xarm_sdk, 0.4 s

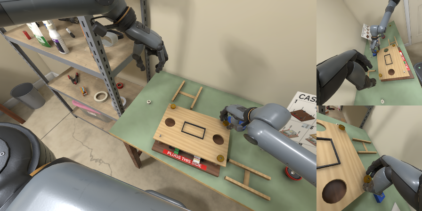R 530 -159 933, -1 -2 -100, 86 51 -2, 28, tips 17 25 123, 25 68 124, 6 69 125, -13 41 60. L 470 177 1198, 0 0 -100, -34 94 0, 32, tips 17 -22 123, 26 -71 125, 6 -71 125, -13 -40 66. Base. Camera 119 25 1494, 57 20 -80, 34 -94 0
right.set_servo_cartesian([529.5, -159.4, 932.6, -178.8, 0.5, 120.6])
right.set_gripper_position(245)
right.move_thumb(16.6, 24.6, 123.3)
right.move_index(25.5, 68.4, 124.3)
right.move_middle(5.6, 69.2, 124.9)
right.move_ring(-13.3, 41.0, 60.3)
left.set_servo_cartesian([469.6, 177.3, 1197.8, 179.8, -0.2, -160.2])
left.set_gripper_position(286)
left.move_thumb(17.1, -22.2, 123.3)
left.move_index(25.7, -71.2, 124.7)
left.move_middle(5.6, -71.0, 124.6)
left.move_ring(-13.1, -39.9, 66.3)
base.move(0.0, 0.0, 0.0)

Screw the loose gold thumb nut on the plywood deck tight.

right.set_servo_cartesian([531.0, -160.5, 933.1, -178.7, -0.3, 162.8])
right.set_gripper_position(249)
right.move_thumb(16.7, 24.7, 123.0)
right.move_index(25.4, 69.0, 124.3)
right.move_middle(5.6, 69.3, 124.8)
right.move_ring(-13.3, 40.4, 65.8)
left.set_servo_cartesian([469.9, 177.6, 1197.6, 179.8, -0.2, -160.2])
left.set_gripper_position(285)
left.move_thumb(16.8, -21.7, 123.3)
left.move_index(25.8, -71.1, 124.7)
left.move_middle(5.6, -71.2, 124.3)
left.move_ring(-13.2, -40.0, 66.1)
